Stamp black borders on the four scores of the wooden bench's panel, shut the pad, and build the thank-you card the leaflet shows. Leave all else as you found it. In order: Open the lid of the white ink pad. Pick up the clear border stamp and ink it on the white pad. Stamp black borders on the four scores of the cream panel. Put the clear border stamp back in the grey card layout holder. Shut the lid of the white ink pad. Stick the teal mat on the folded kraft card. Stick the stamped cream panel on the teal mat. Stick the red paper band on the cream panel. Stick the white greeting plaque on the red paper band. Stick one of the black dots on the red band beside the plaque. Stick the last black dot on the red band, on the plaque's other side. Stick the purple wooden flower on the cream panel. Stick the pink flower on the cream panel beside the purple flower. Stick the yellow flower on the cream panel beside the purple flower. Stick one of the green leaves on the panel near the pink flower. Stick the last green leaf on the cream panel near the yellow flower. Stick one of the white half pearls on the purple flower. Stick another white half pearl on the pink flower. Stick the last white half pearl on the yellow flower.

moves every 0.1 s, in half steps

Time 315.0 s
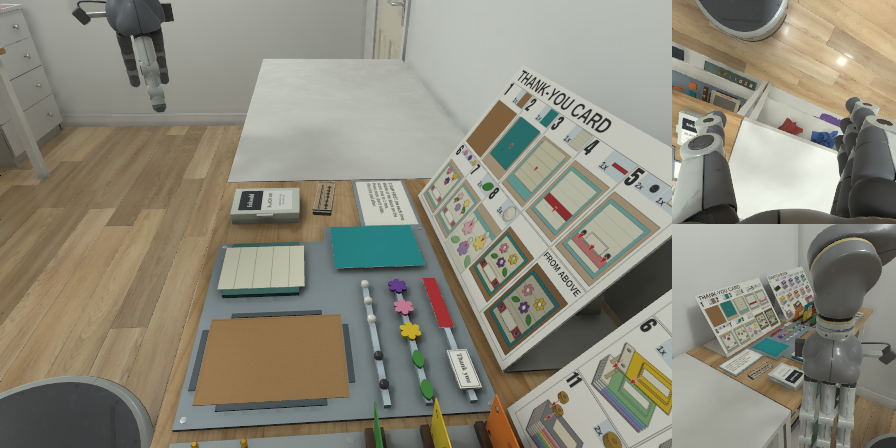C535 R409564461500600500457500590153t500408676i530590678m500590678r470590678e369456379

hold
B505500500
B518500500
B533500500
B542500500
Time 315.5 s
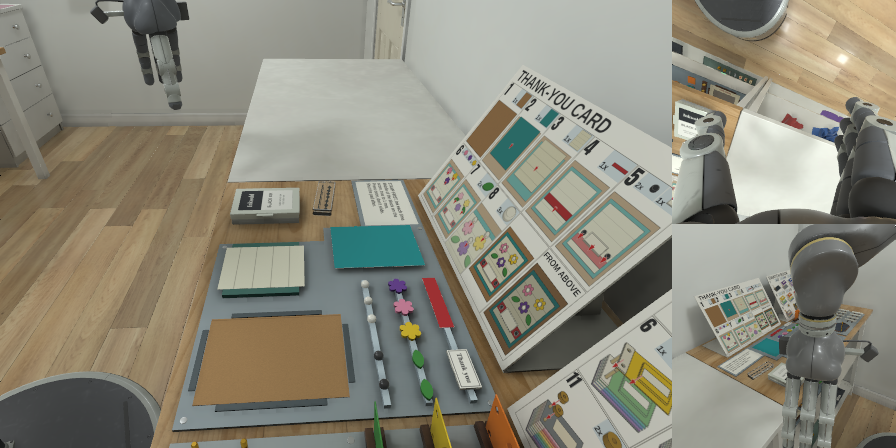C535 R415564464500600500457500590153t500408676i530590678m500590678r470590678e376456382

B540500500
B530500500
B514500500
hold
hold
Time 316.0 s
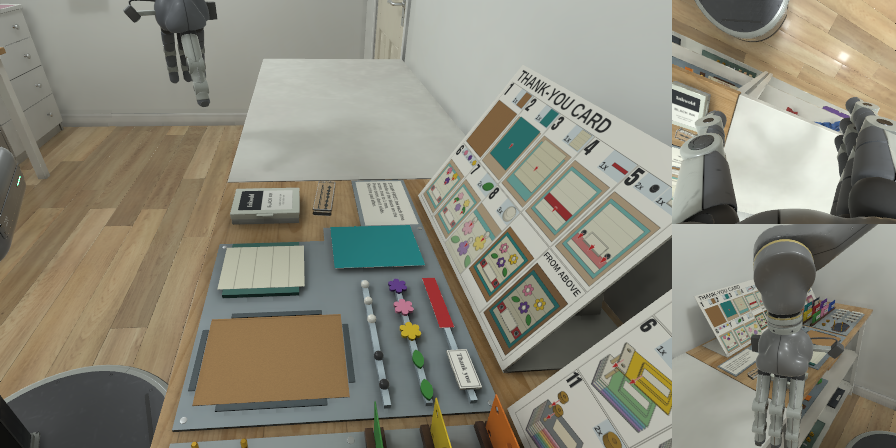C535 R427564470500600500457500590153t500408676i530590678m500590678r470590678e388456388

hold
hold
R516506478500504500500t500507500i500493500m500493500r500493500
R535514455502510500500t500512500i500488500m500488500r500488500
R555522432504514503500t500511500i500489500m500489500r500489500
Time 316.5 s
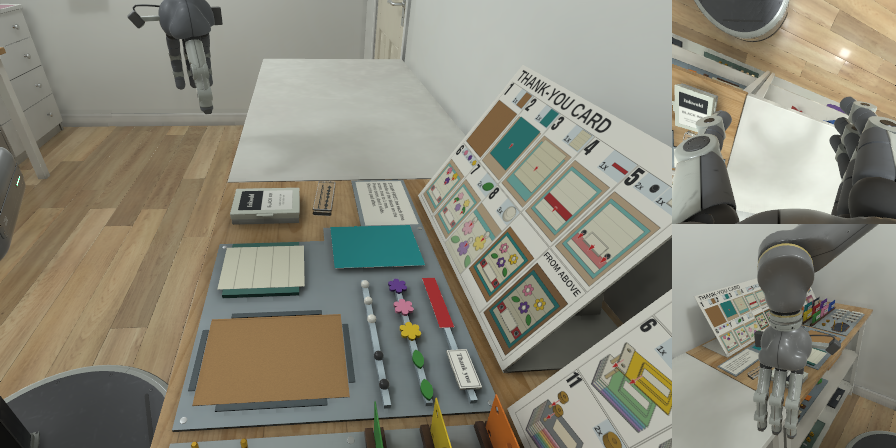C535 R431566465500600500460500592145t500415677i530583679m500583679r470583679e387456386

R568526415504518503500t500509499i500490499m500490499r500490499
R573528408504520501500t500507499i500490499m500490499r500490499
R573530406504520501500t500506500i500496500m500496500r500496500
R575530406504520501500t500506500i500496500m500496500r500496500
R575530406502518500500t500501501i500496501m500496501r500496501
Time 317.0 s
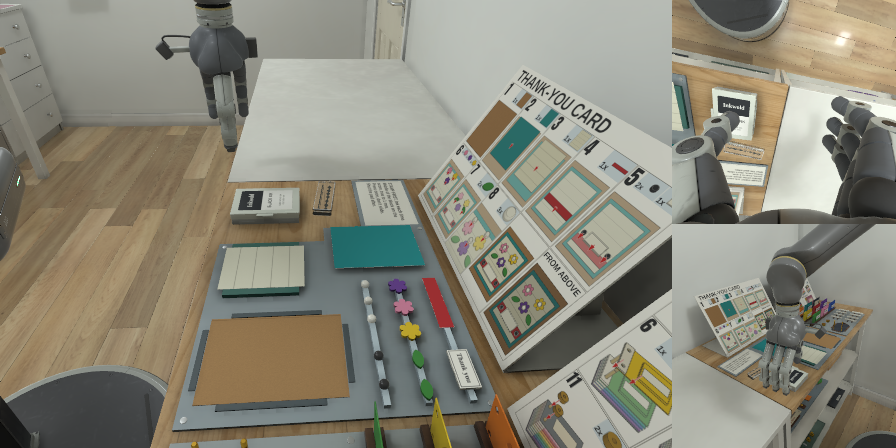C535 R453574437499600505479495598120t500427677i530570678m500570678r470570678e390455378

R571530410502518500500t500499499i500498500m500498500r500498500
R568530413502518500500t500503499
R558534426502516498500t500508500i500496500m500496500r500496500
R545538444502512498500t500503500i500500499m500500499r500500499
R525542468i500501500m500501500r500501500
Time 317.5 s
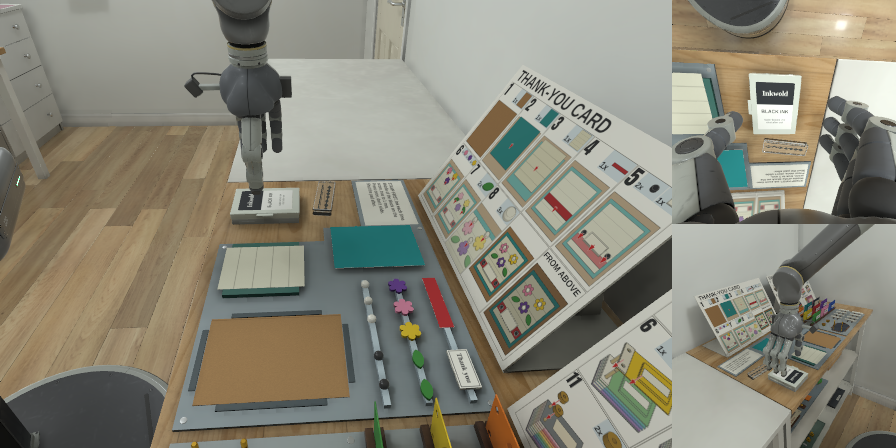C535 R469584418499600508493492599113t500430676i530567678m500567678r470567678e398457374

R512542486500504498500
R503530494
R500512498
hold
hold
R500500500
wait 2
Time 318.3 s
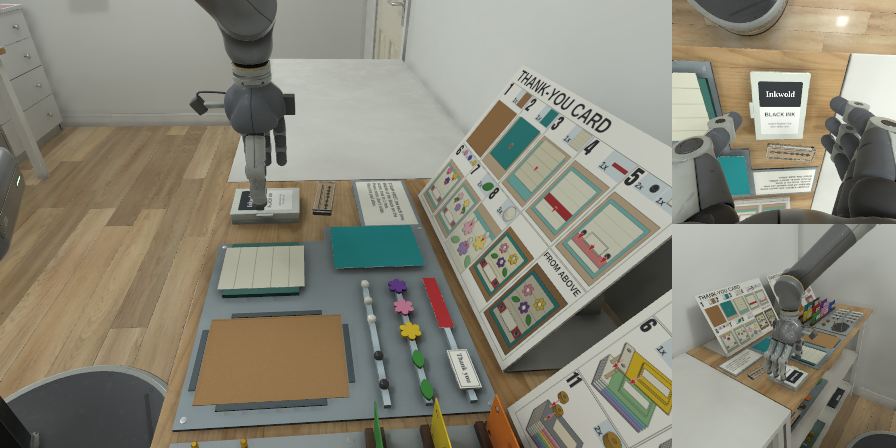C535 R469590416500600508494492600116t500430676i530569678m500569678r470569678e402459374

R502524498500498500500
R505546495500496500500
R505546497
R502536498
R500524500500500500500
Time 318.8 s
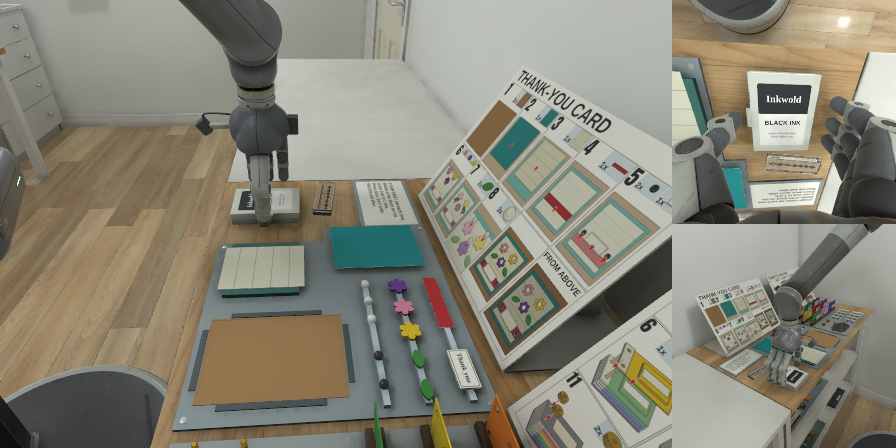C535 R470599416499600507493493599116t500430676i530569678m500569678r470569678e408462375

R500516500
R500506500
hold
hold
hold
Rt500508500i500492500m500492500r500492500
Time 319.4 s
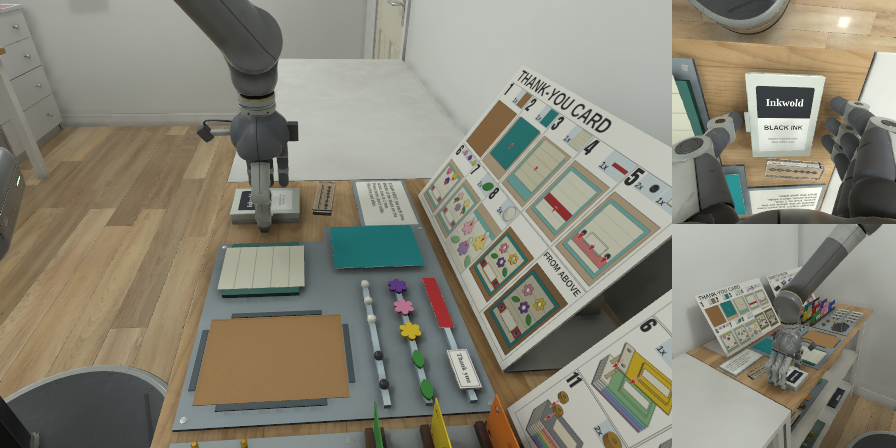C535 R470601416499600507493493599116t500430676i530569678m500569678r470569678e409463376

Rt500512500i500488500m500488500r500488500
Ri500488500m500488500r500488500
Rt500507500i500488500m500488500r500488500
Rt500496500i500499500m500499500r500499500
R500500500t500506500i500498500m500498500r500498500
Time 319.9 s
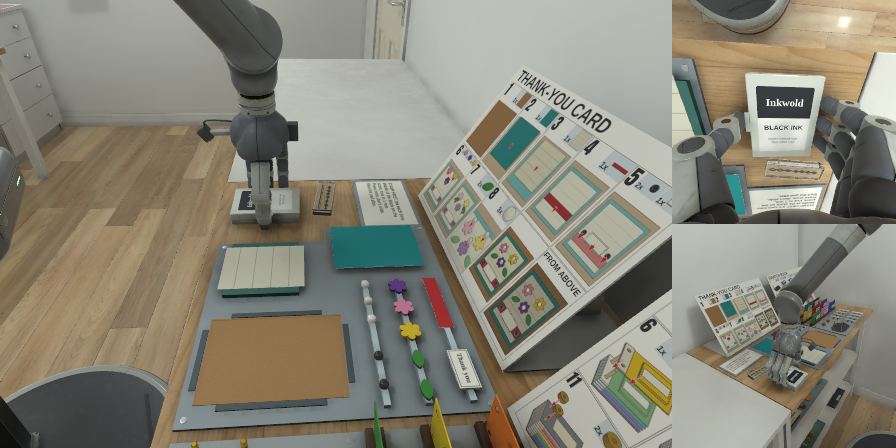C535 R470601416499600507493493599097t500436676i530556678m500556678r470556678e409463376

Rt500518500i500494500m500494500r500494500
Rt500523499i500490500m500490500r500490500
Rt500520500i500489500
Rt500524498i500483499m500483499r500483499
R500502500
R500508498
R501510494
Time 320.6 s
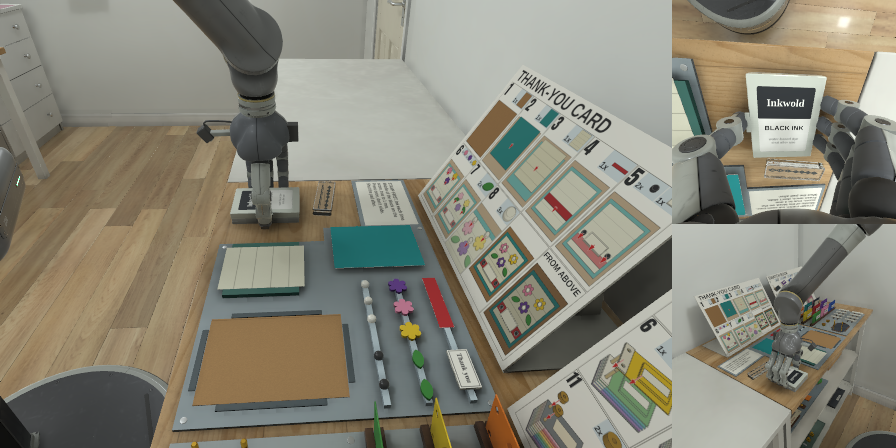C535 R470601416499600508493492599092t500440676i530555678m500555678r470555678e409463376

R501510492496500499500
R500512490494500499500
R499510492492500501500
R500508490490500500500
R500508490490500500500
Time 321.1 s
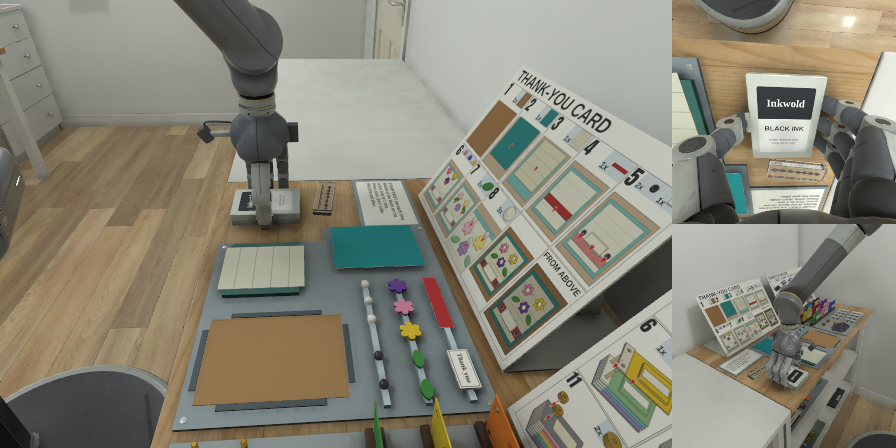C535 R470602415500600504492496600092t500440676i530555678m500555678r470555678e409463377

R500508490488500500500
R501506492486500500500
R499504496484500500500
R498500498482502499500
R498500498484500500500
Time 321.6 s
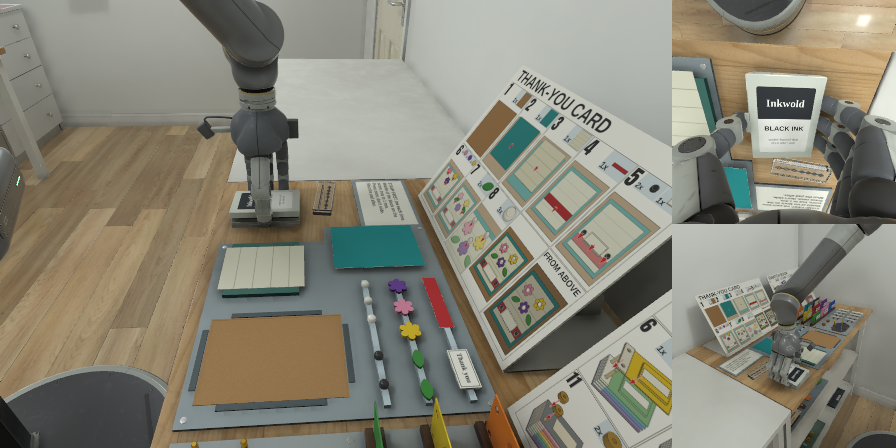C535 R470600413500600495493505600092t500440676i530554678m500554678r470554678e408463381

hold
R498504498494500499500
hold
R500506498
Rt500513500i500492500m500493500r500493500
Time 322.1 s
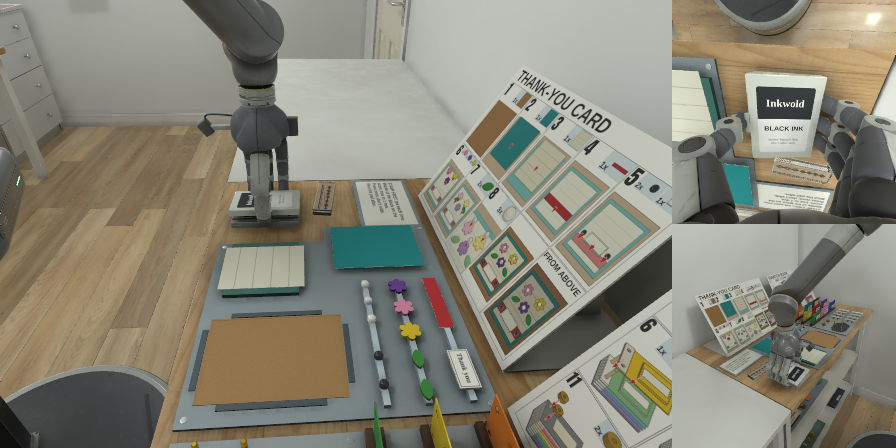C535 R470600413501600491493509599093t500439676i530555678m500555678r470555678e408464383

R500502498t500501500i500500501m500500501r500500501
R500500498t500499500i500502500m500502500r500501500
R500498498t500498500i500502500m500502500r500502500
R500496498t500497500i500503500m500503500r500503500
R500494500t500492500i500509500m500509500r500509500
R500482500t500485500i500516500m500516500r500517500
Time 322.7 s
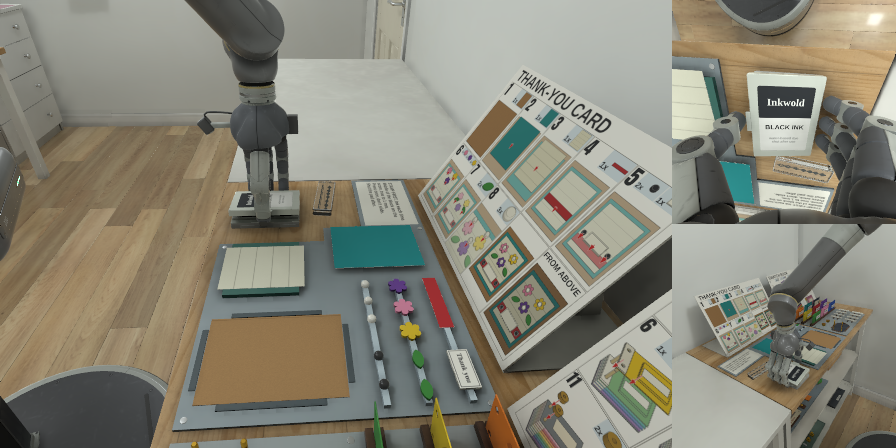C535 R470599413501600490493510599107t500433676i530562679m500562679r470562679e407463383

R500464500500502502500t500479500i500521500m500521500r500521500
R501460494501522504500t500477500i500524500m500524500r500524500
R502472486505556507500t500485500i500516500m500516500r500515500
R505486481509580509500i500509499m500508499r500508499
R504492476510590512500t500497499m500502499
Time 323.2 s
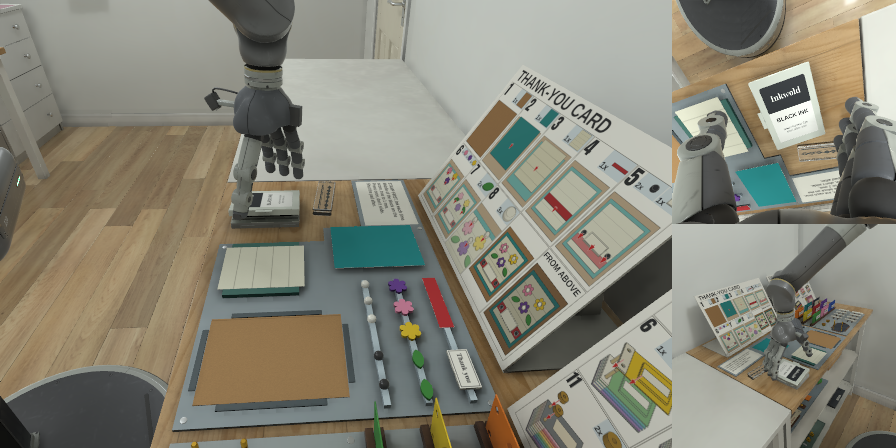C535 R471591410492600497538506592153t500409676i530590678m500589678r470589678e405462380

R502496476511590510500
R504496476513590506500m500501500r500501500
R502496476514590502500
R500496476514590500500
R499502480514578500500
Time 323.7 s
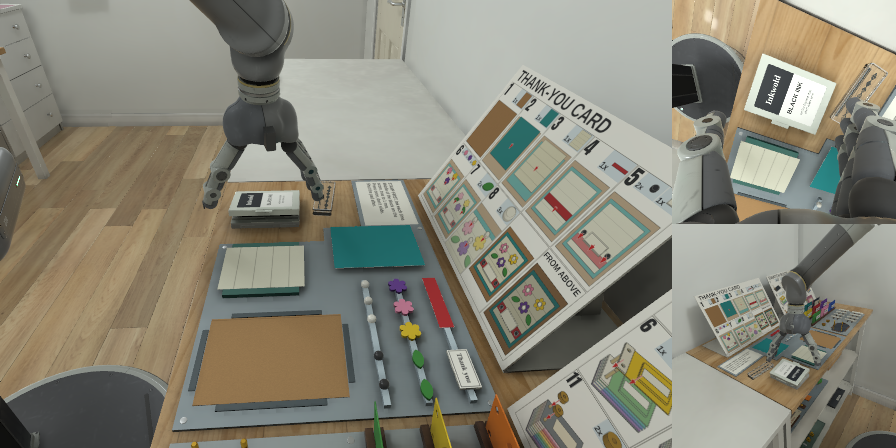C535 R471590405493599515593501537153t500408676i530590678m500591678r470591678e402459375

R500512486510558498500
R499516492504534499500
R498510498502514498500
R500504498502504498500
hold
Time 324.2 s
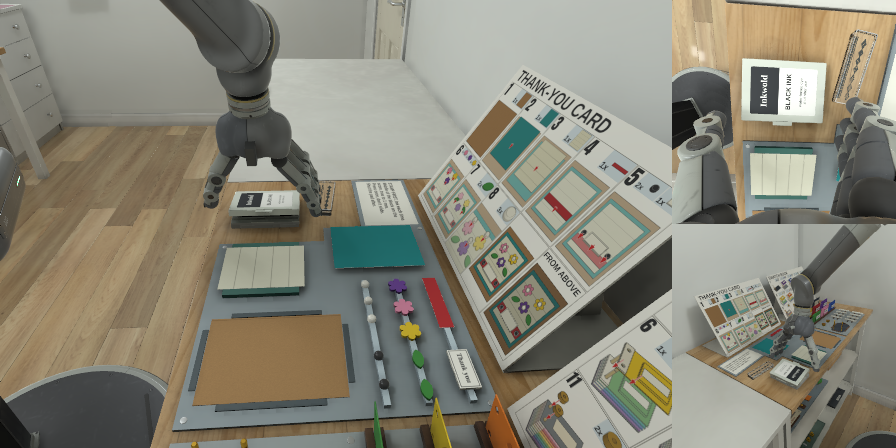C535 R471593402500598522600498507153t500408676i530590678m500590678r470591678e400458373

R500500500500500500500
hold
hold
hold
R499516504t500509500i500491500m500492500r500492500
R499532508t500512500i500488500m500488500r500488500
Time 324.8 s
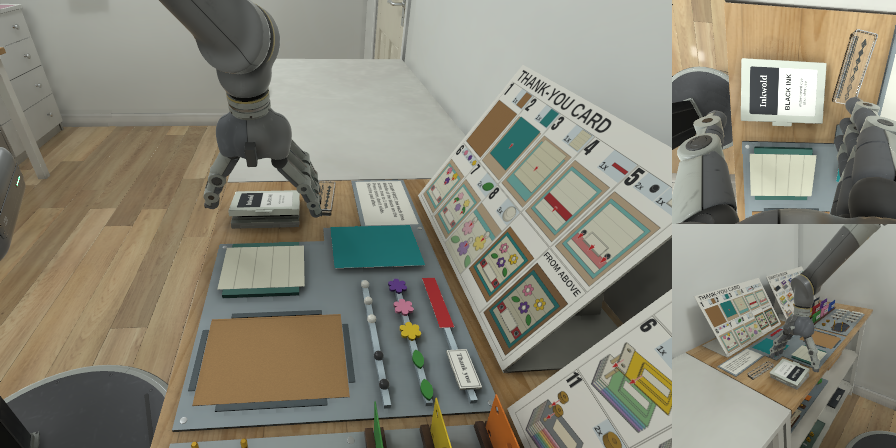C535 R472593403500598522600498507153t500408676i530590678m500590678r470590678e401459374

R499532508t500511500i500489500m500489500r500489500
R499520504t500509499i500489499m500490499r500490499
R500508502t500507500i500496500m500491500r500491500
Rt500506500i500496500m500496500r500496500
Rt500499500i500499500m500501500r500501500
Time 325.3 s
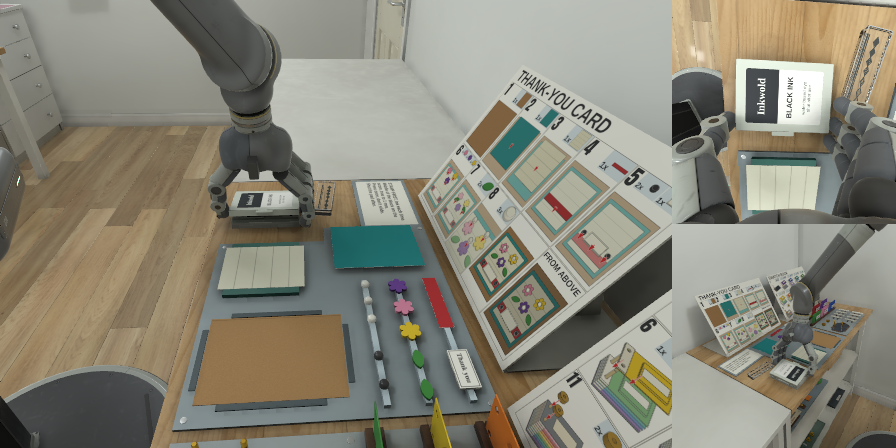C535 R471599404500598522600499507125t500424676i530573678m500572678r470572678e404460375

Rt500497500i500498500m500499500r500501500
Rt500498500i500496500m500497500r500497500
Rt500501500i500496500m500496500r500496500
Rt500503500m500496500r500496500
R500498500i500497500r500497500
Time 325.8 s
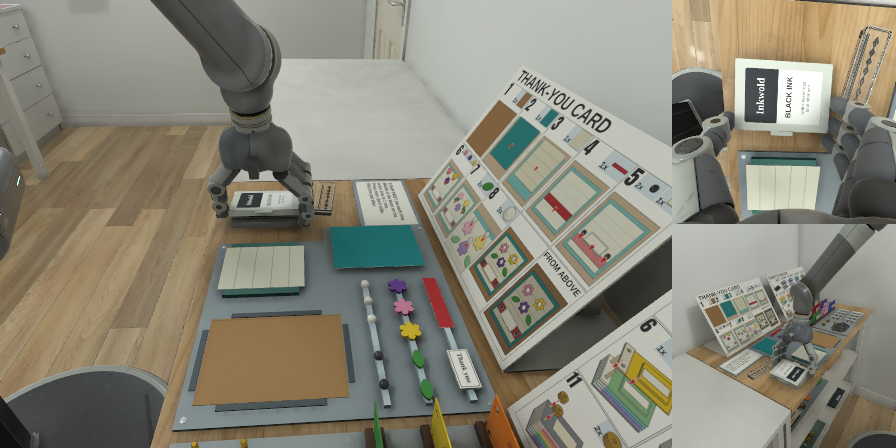C535 R471599404500598522600498507124t500423676i530569678m500570678r470569678e404460375

R500484502504500501500t500503500i500496500m500497500
R499468508512500502500t500504500m500496500r500498500
R499454518518500501500i500497500r500498500
R499450530520500501500i500498500m500495500r500498500
R498454540518500503500
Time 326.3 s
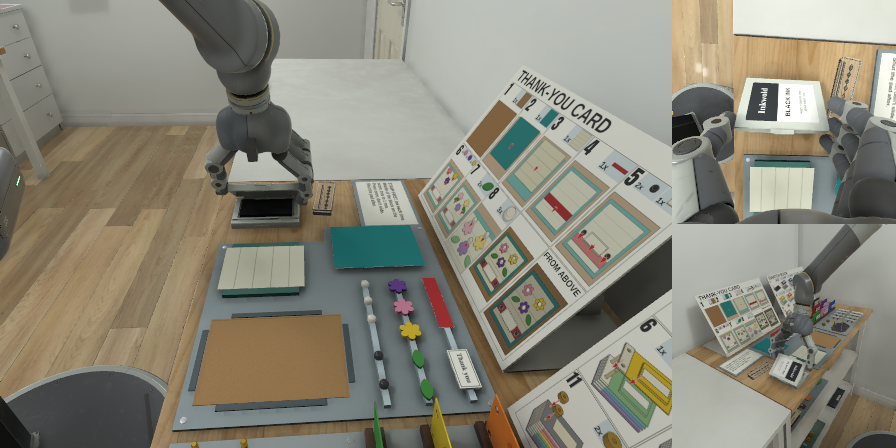C535 R471590408499595533600498507123t500424676i530565678m500570678r470566678e400458371

R497462546512500502500t500502500
R495474546494500501500m500496501
R495480544478500499500t500502501i500501500
R497488544466500497500t500502501r500501500
R497492542460500498500
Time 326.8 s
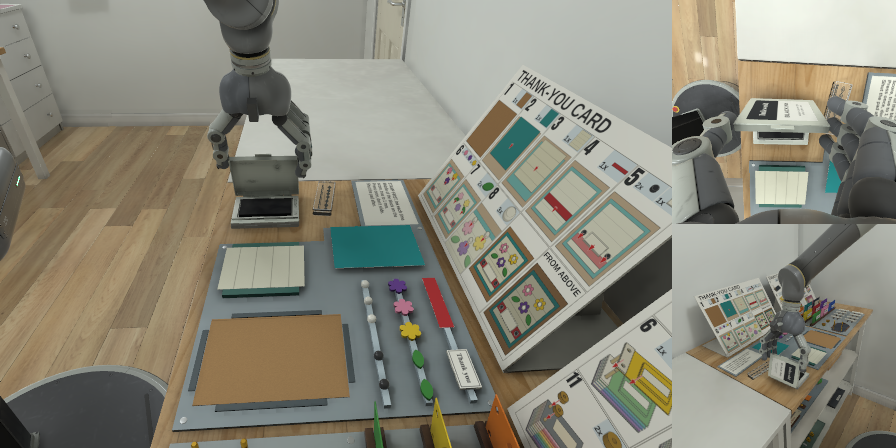C535 R470583420500597523600499507124t500423676i530565678m500570678r470566678e396457377

R498496540456500497500
R498500540454500495500t500502500
R498504540454500495500
R498508540454500497500
R497512542454500497500
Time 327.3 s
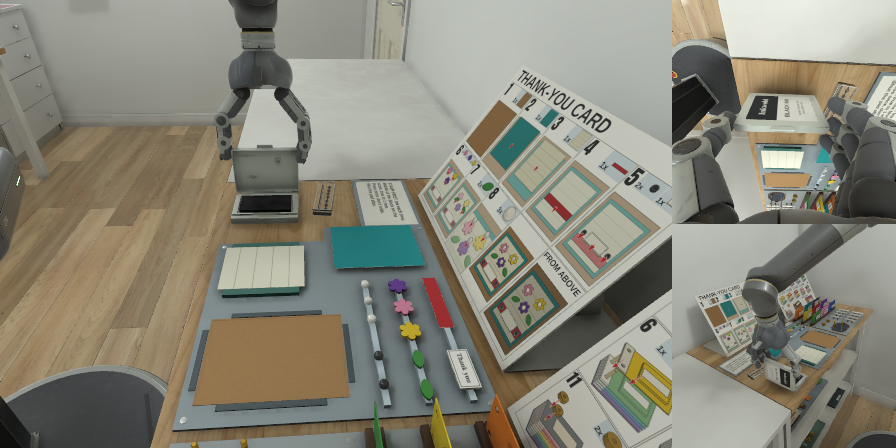C535 R469583432502597477600499507124t500423675i530565678m500570678r470566678e398463396

R497518542456498495500m500497500
R497528542
R497538542496500499500
R499546534512500502500
R499552530520500501500
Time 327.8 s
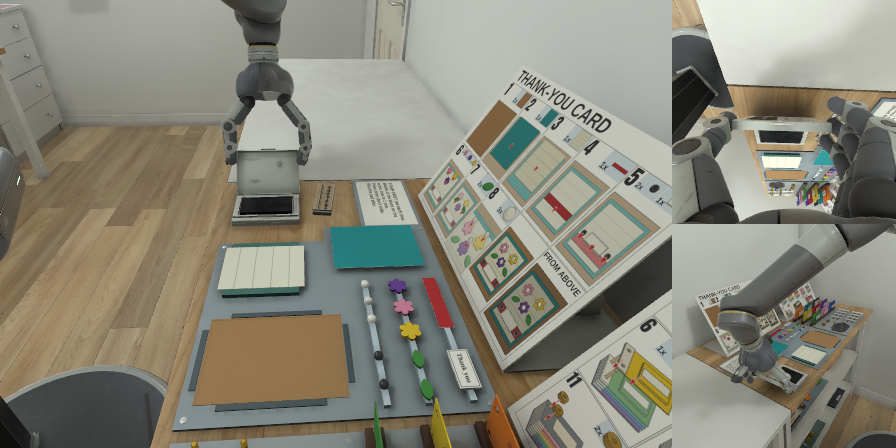C535 R469593443503595468600499507124t500423675i530565678m500570677r470566678e402473411

R499548520520500501500
R498540512518500501500
R499524504512500500500
hold
hold
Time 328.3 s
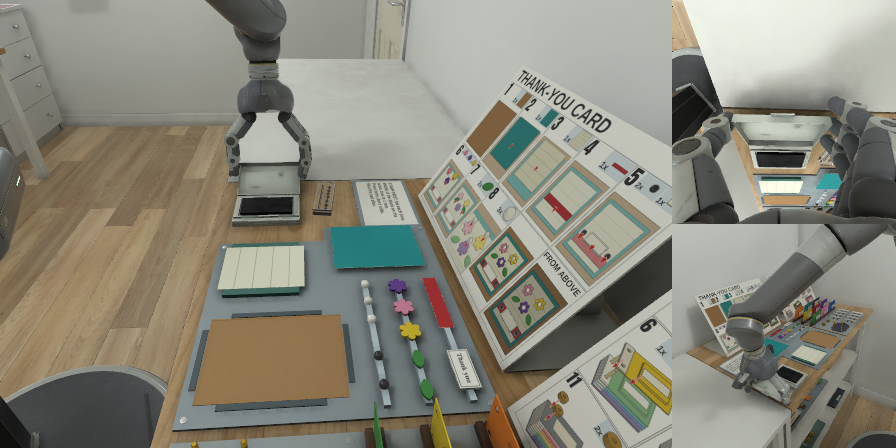C535 R468600445503598478600498507124t500423675i530565678m500570677r470567678e405474409

Rt500501500m500498500
Rm500499500
Rt500499500i500501500m500501500r500501500
Rt500498500i500503500m500502500r500502500
Rt500496500i500504500m500504500r500504500
Rt500495500i500505500m500505500r500505500
Rt500495500i500511500m500508500r500510500
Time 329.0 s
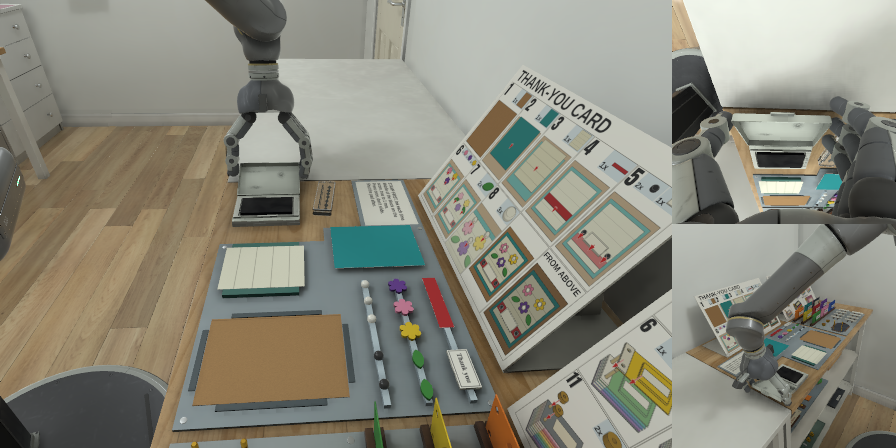C535 R468600445503598479600498507132t500419675i530569678m500574677r470571678e405474409

Rt500499500m500505500r500508500
Rt500501501
Rt500502501
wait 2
R500498500
R500488502
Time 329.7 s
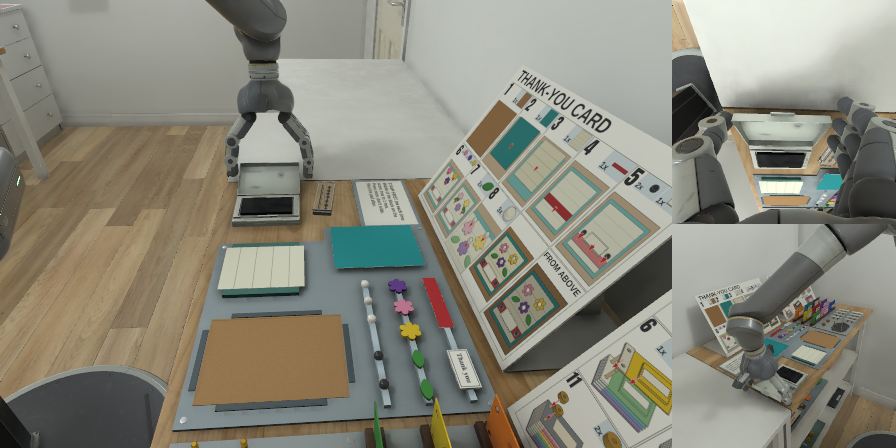C535 R468600445503598479600498507137t500419676i530578678m500578678r470578678e405474409

R499476506
R499470506
R499472506
R499480504
R500490502
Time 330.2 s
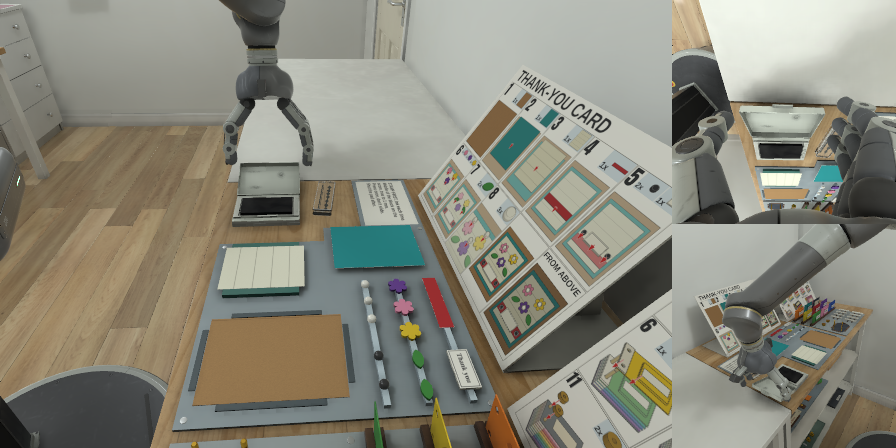C535 R468593447503598479600498507137t500419676i530578678m500578678r470578678e403472408

hold
hold
hold
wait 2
R514494490504500501500t500509500i500492500m500490501r500492500
R532490477506504501500t500512500i500488500m500487501r500488500
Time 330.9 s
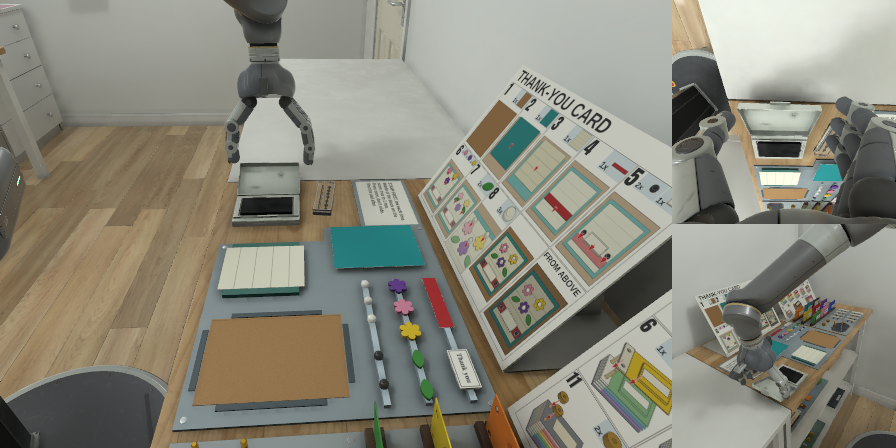C535 R470592445503598480600498507127t500423676i530574678m500573678r470574678e403471407

R555492456510508500500t500511500i500488500m500487500r500489500
R574498443516510499500t500507500i500488500m500489500r500488500
R583500434518510499500t500505500i500488500m500488500r500488500
R585500432518512499500t500505500i500488500m500488500r500488500
R576506441516510499500t500508500i500488500m500488500r500488500
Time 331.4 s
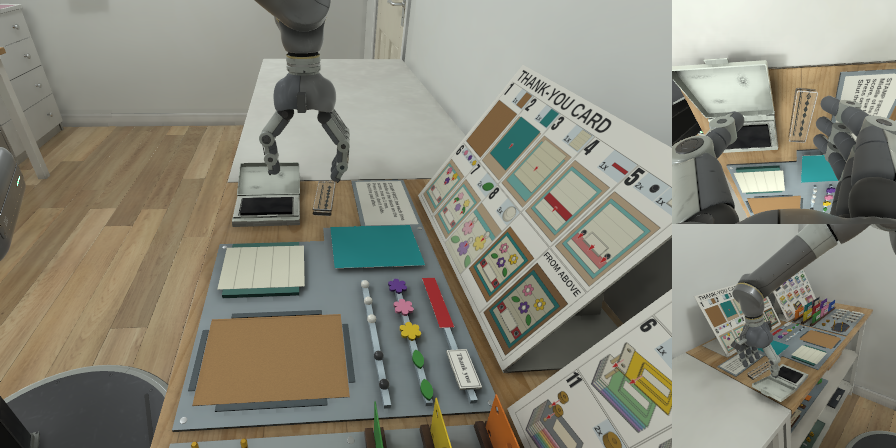C535 R491591430502600495600498496098t500433676i530555678m500554678r470555678e412472397

R562514451512508498500t500509500i500488500m500488500r500488500
R537528469509506497500t500510500i500488500m500488500r500488500
R516536488t500511500i500488500m500488500r500488500
R505526497t500511500i500489500m500490500r500489500
R502512498t500510500i500495500m500495500r500495500
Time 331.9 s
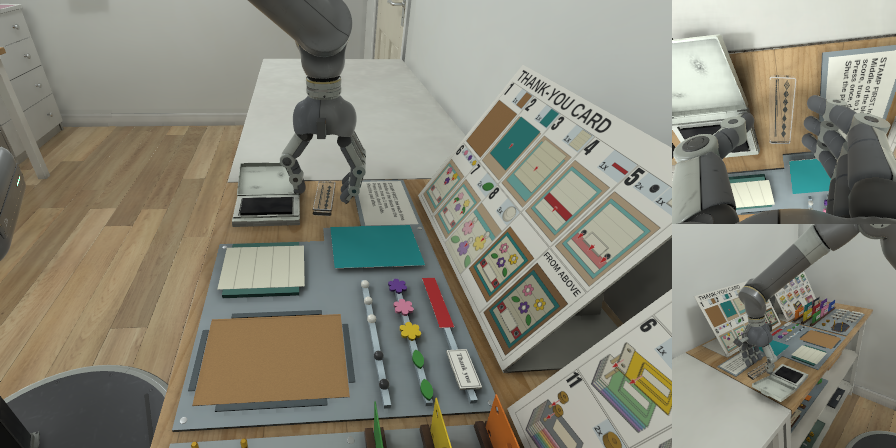C535 R499598424503600499600497493069t500446676i530539678m500538678r470539678e420475393

Rt500511500i500496500m500496500r500496500
Rt500512500m500498500
Rt500507500i500499500m500499500r500499500
Rt500502499i500497499m500498499r500497499
R500500500t500504500i500499500m500499500r500499500
Rt500503499i500499500m500499500r500499500
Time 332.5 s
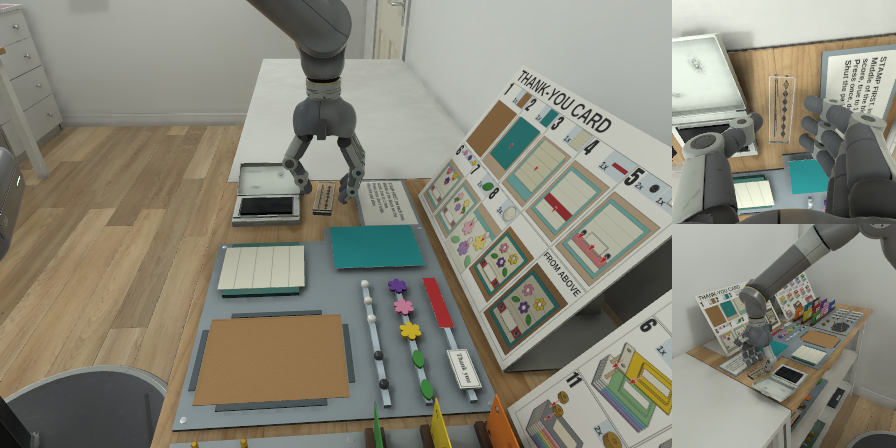C535 R499598424503600500600497493051t500460676i530534678m500534678r470534678e420475393

Rt500504499m500499500r500499500
Rt500501500m500501500r500499500
R498502500t500503500i500499500m500499500r500499500
R495512503t500501500m500499500
R495520507t500501500i500501500m500501500r500501500
R495518505i500501500m500501500
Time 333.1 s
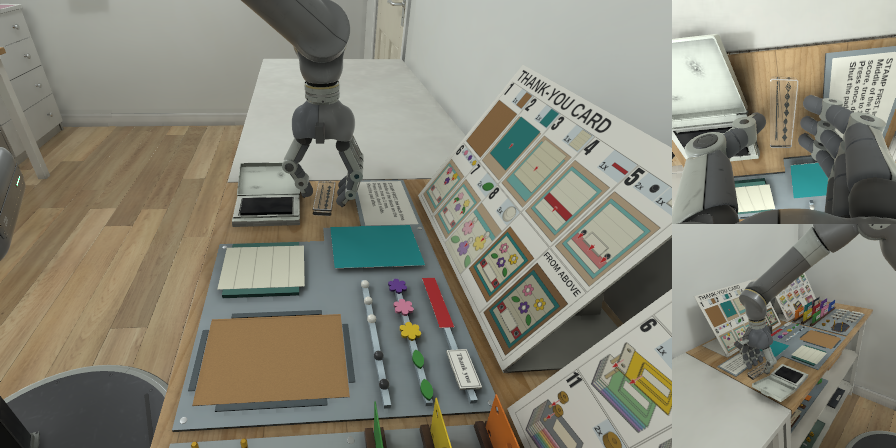C535 R498600424503600500600497493048t500463676i530533678m500533678r470534678e420476393

R498512502
hold
R500502500
hold
hold
Rt500508500i500492500m500492500r500492500
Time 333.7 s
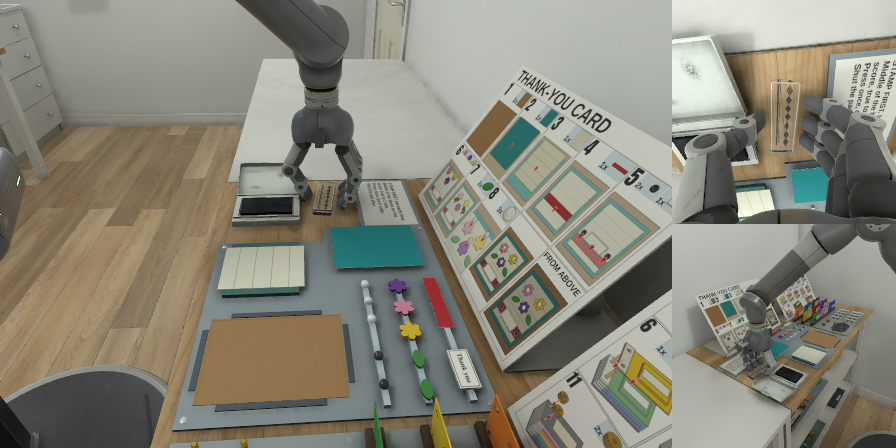C535 R498603425503600500600497493048t500463676i530534678m500534678r470534678e421477394

Rt500511500i500488500m500488500r500488500
Rt500508500i500494500m500494500r500494500
Rt500505499i500498499m500498499r500498499
Rt500513496i500495498m500495498r500495498
Rt500521493i500490497m500490497r500490497
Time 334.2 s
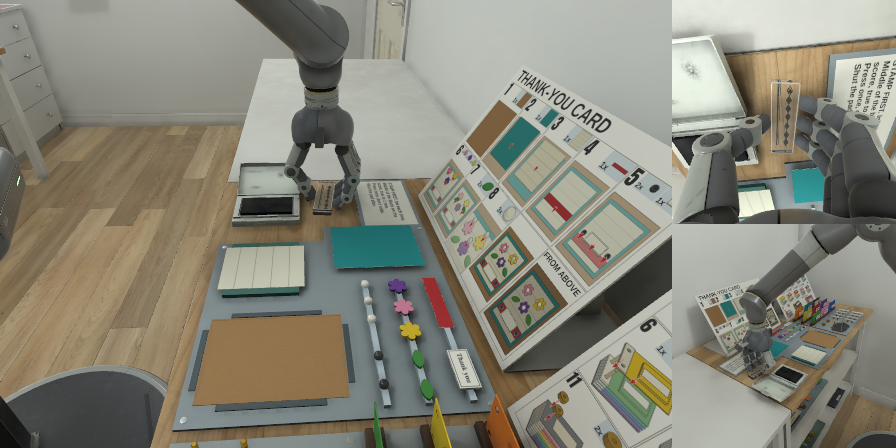C535 R498603425503600500600497493033t500471675i530527678m500527678r470527678e421477394

Rt500521492i500489497m500489497r500489497
Rt500521492i500487496m500487496r500487496
hold
hold
R500472500
R496448499500504500500
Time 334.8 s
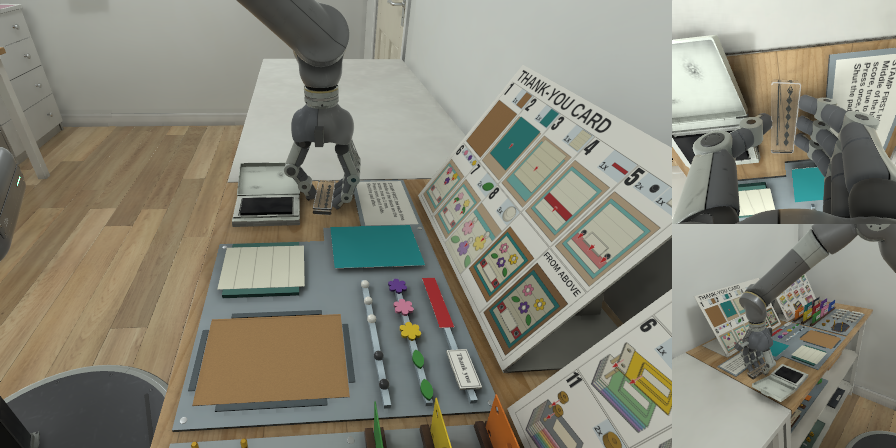C535 R498602425503600499600497493031t500472675i530526678m500527678r470527678e420476393

R483448493500526500500
R466466487500552500500
R450482480500574500500
R439494476500588500500
R435500476500594500500
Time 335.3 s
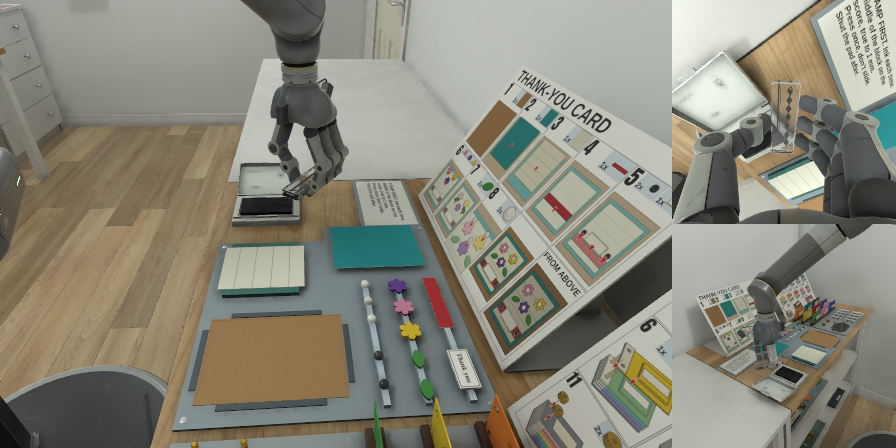C535 R489592421503600498586496450031t500472675i530526678m500526678r470527678e408468394

R437500476500596502500
R437500476500596502500
R441504477500590502500
R460520484500562500500
R479536491498530500500
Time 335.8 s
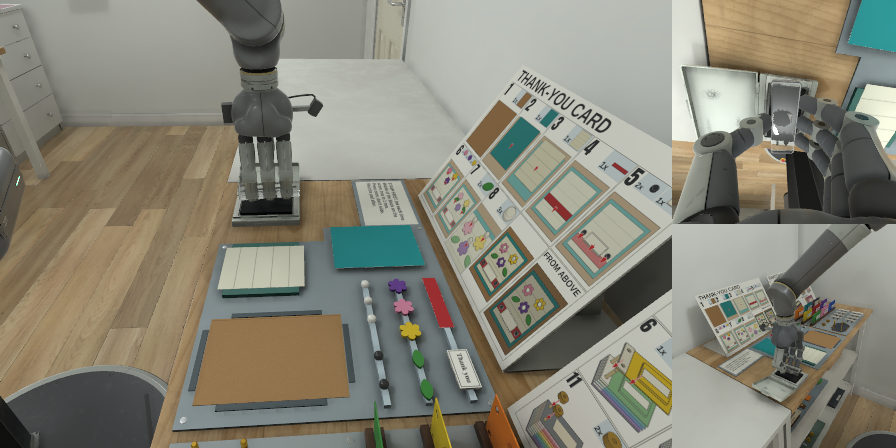C535 R471594415501600497513497401031t500472675i530526678m500526678r470527678e397463395

R492532497498510502500
R500518500
R500506500
hold
hold
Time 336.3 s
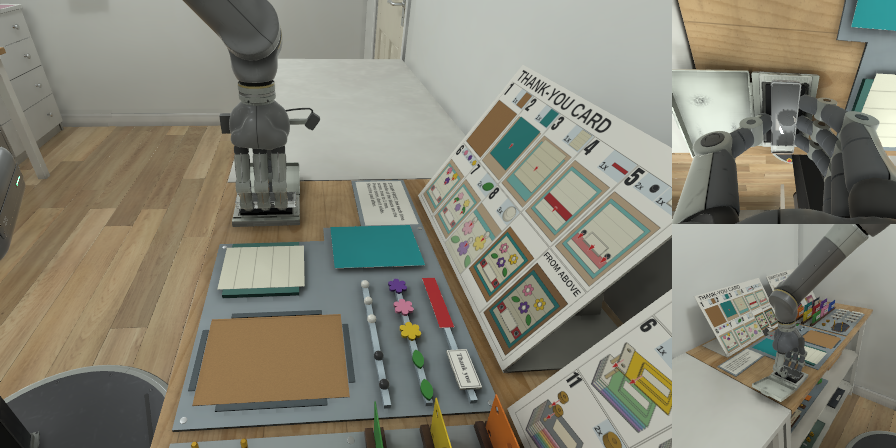C535 R470598414500600496508496400031t500472675i530526677m500526677r470526677e398464397

R503482496500496500500
R506460487500486500500
R514464460500456500500
R523484433500428500500
R528496421500416500500
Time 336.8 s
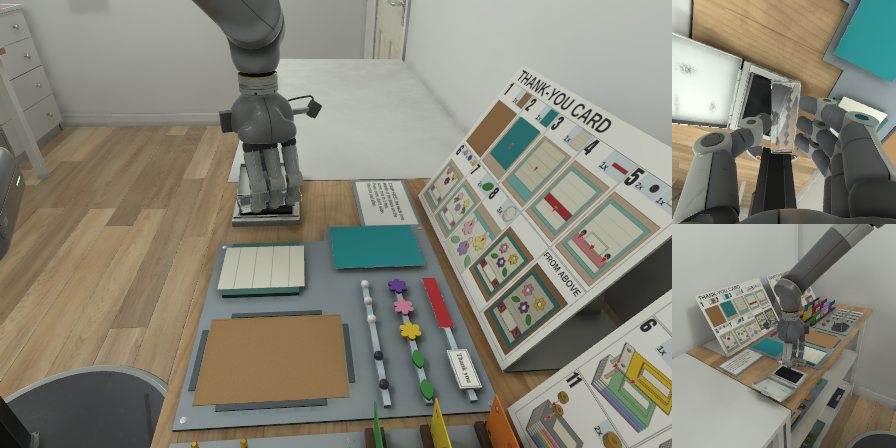C535 R474592404502600497547496412031t500472675i530526677m500526677r470526677e398461390

R526498423500416502500
R524500425500418502500
R526500425500420500500
R526500425500422500500
R526500427500422500500
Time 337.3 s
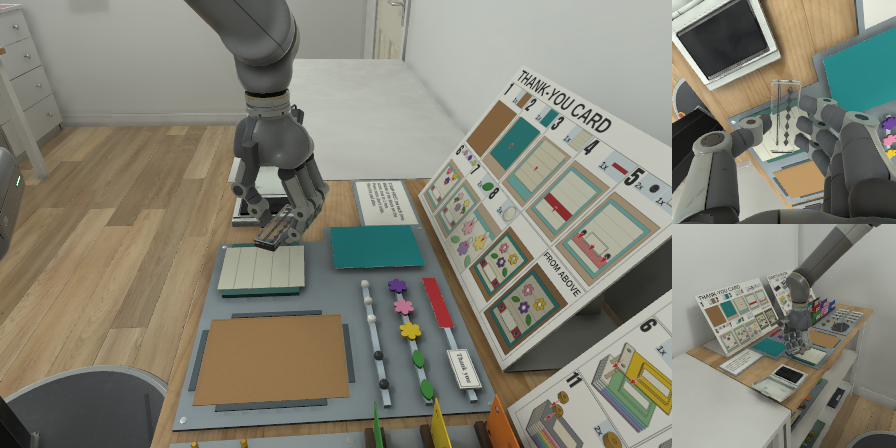C535 R481592383503600499596497471031t500472675i530526677m500526677r470526677e403460377

R525502429500422500500
R518516446500442500500
R508532473500472498500
R503530492500490498500
R500516500
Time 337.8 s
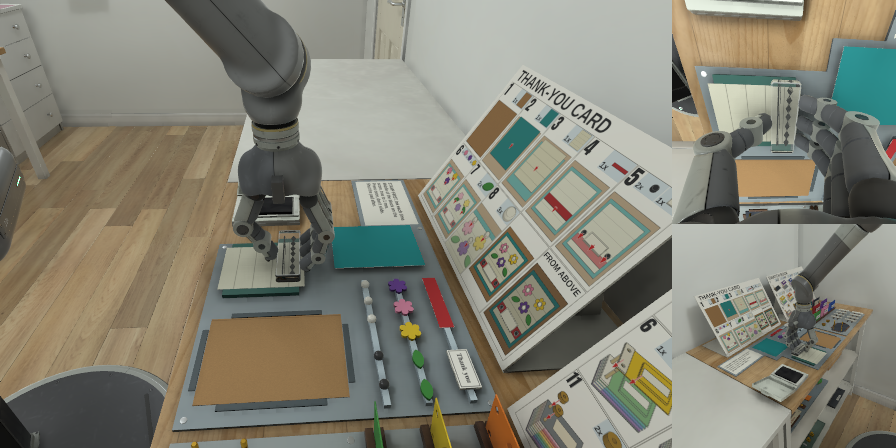C535 R485598373504600501600496507031t500472675i530526677m500526677r470526677e409462371

hold
R500500500
R500500500
hold
R500500500500498500500
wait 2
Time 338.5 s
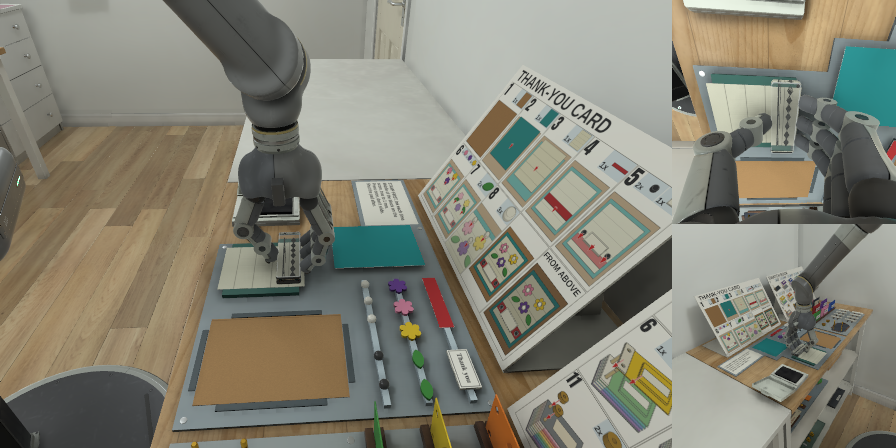C535 R485599373504600501600496507031t500472675i530526677m500526677r470526677e409463371

R499500496
R499500494
R499502496500498500500
R500504500
R500508500
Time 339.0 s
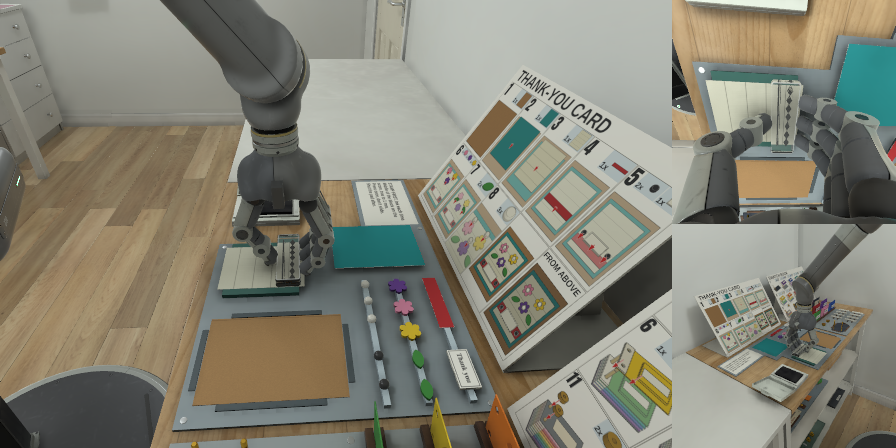C535 R485599372504600501600496508031t500472675i530526677m500526677r470526677e410463370

R500510500
R500512500
R500516500
R500518500
R500516500
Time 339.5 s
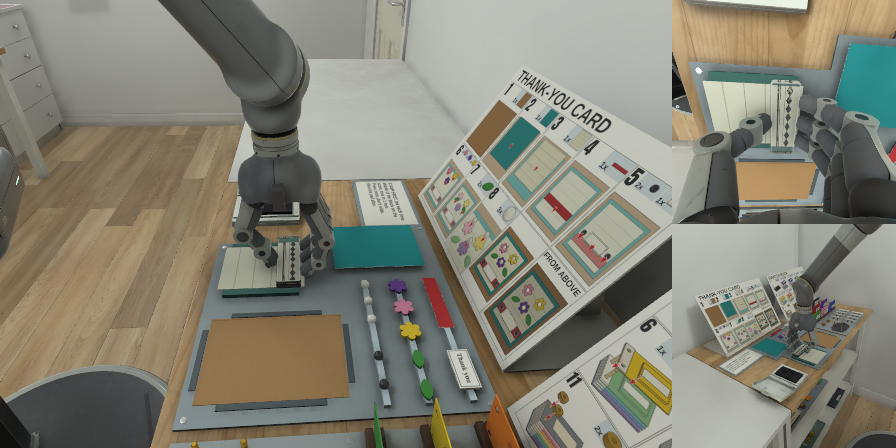C535 R485600372504600501600496508031t500472675i530526677m500526677r470526677e411463370

R498506500
R498492500
R497470504500504500500
R496450512500512500500
R488462537500538500500
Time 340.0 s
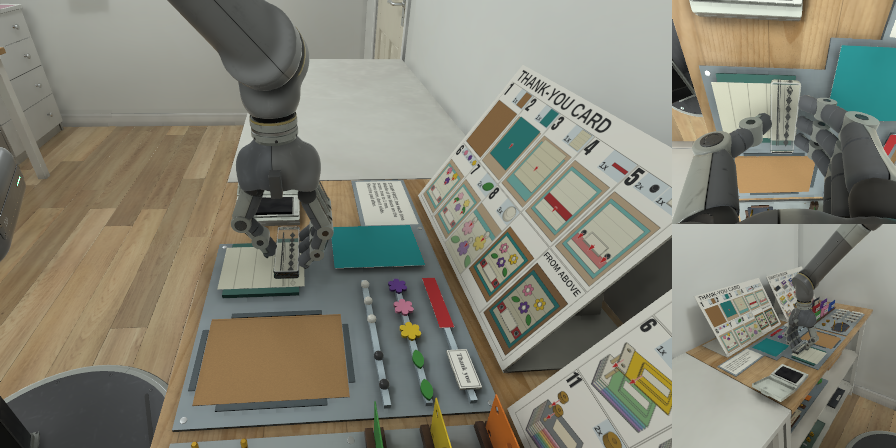C535 R484594373504600500600496504031t500472675i530526677m500526677r470526677e406461371

R480484562500566500500
R474498573500578502500
R474498575500580502500
R474500575500578500500
R474500575500580500500
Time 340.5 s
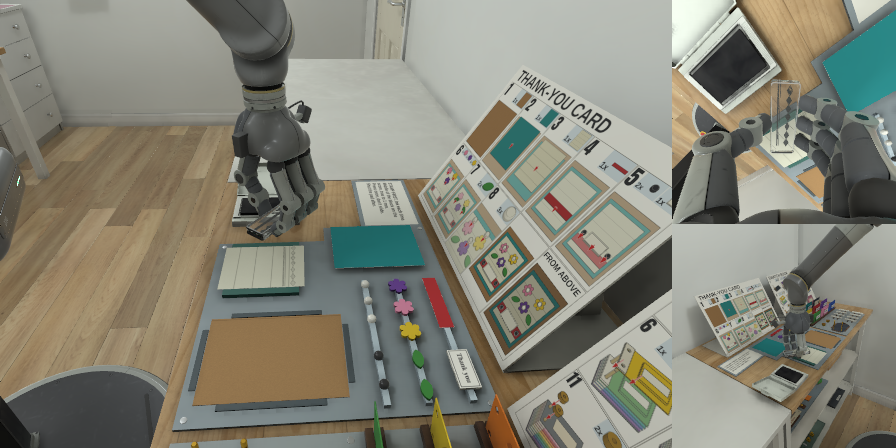C535 R478592392503600498578497438031t500472675i530526677m500526677r470526677e401460382

R474500575500582500500
R476500577500582500500
R474502579500584500500
R478514561500564500500
R489534533500536500500
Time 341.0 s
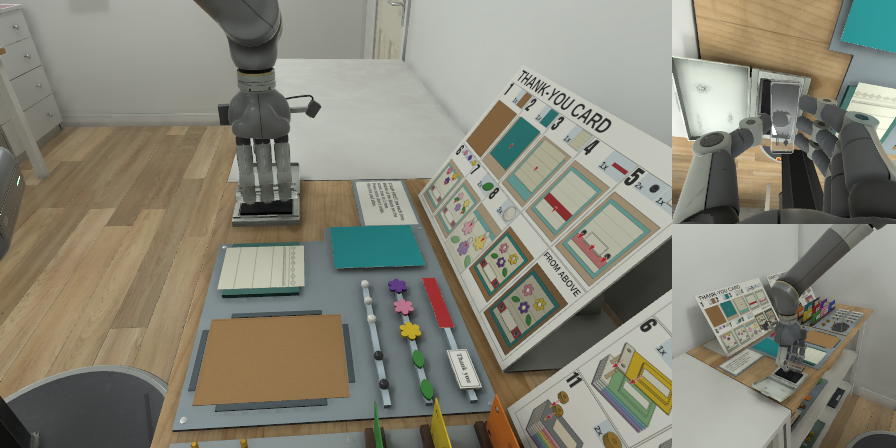C535 R471593412501600496519496402031t500472675i530526677m500526677r470526677e397462395

R496536512502516500500
R500522502
R500508500
hold
hold
